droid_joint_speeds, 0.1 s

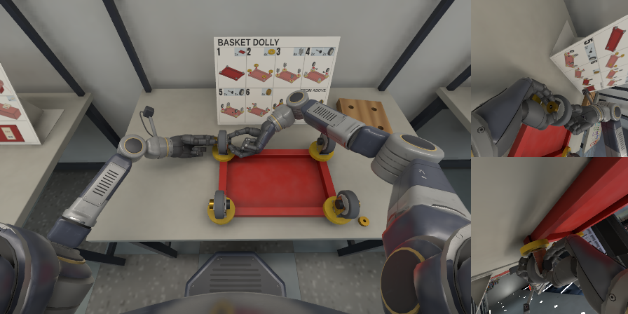R joints 26 66 -92 52 139 -84 130, 493 11 85, 0 100 -1, -75 0 -66, 18, tips 12 29 124, 23 61 125, 6 63 125, -10 43 56, -22 42 51. L joints 69 39 -88 91 91 -52 70, 492 73 87, -1 -100 0, -66 0 76, 20, tips 16 -30 124, 24 -65 125, 6 -65 125, -10 -41 57, -22 -41 52. Torso joints 550. Base. Head 0 57. Camera 105 0 598, 54 0 -84, 0 -100 0

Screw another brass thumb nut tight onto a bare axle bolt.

[0.63, -0.06, -0.05, 1.16, -0.90, 1.17, -0.73, 0.97, 0.000, 0.000, 0.000, 0.000, 0.000, 0.000, 0.000, 0.000, 0.000, 0.000, 0.000, 0.000, 0.000, 0.000, 0.000, -0.68, 0.65, 0.28, -0.38, 0.43, -0.82, 1.60, 0.76, -0.002, 0.022, 0.001, 0.001, -0.015, -0.002, 0.000, 0.000, 0.000, 0.000, 0.000, 0.000, 0.000, 0.000, 0.000, -0.006, 0.000, 0.000, 0.00, 0.00, 0.00]
